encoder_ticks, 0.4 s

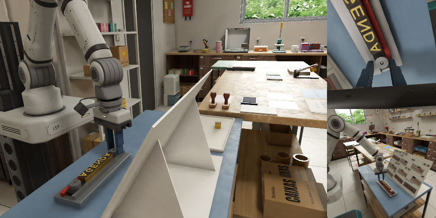R joints 14 31 113 0 36 87, 535 -118 45, 0 0 -100, -98 20 0, 30. Torso joints 492. Base. Camera 956 -589 364, -45 83 -31, 88 47 -3
2208,2403,3330,2052,2456,3036,30,492,0,0,2048

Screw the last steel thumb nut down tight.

2212,2399,3338,2052,2455,2399,30,492,0,0,2048
